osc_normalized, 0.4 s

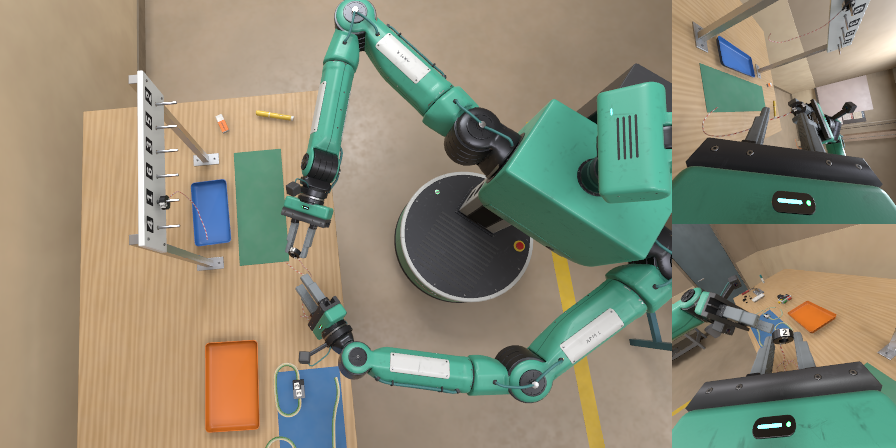R 520 -441 264, 91 31 -27, 26 -95 -19, 29. L 577 -379 263, -32 -92 -20, -52 -1 86, 42. Camera 568 -289 1261, -15 -11 -98, -58 82 0

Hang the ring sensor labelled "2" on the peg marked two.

[-0.187, -0.476, 0.236, 0.003, 0.171, -0.388, 0.65, 0.009, 0.138, -0.246, 0.107, -0.338, 0.002, 0.17]
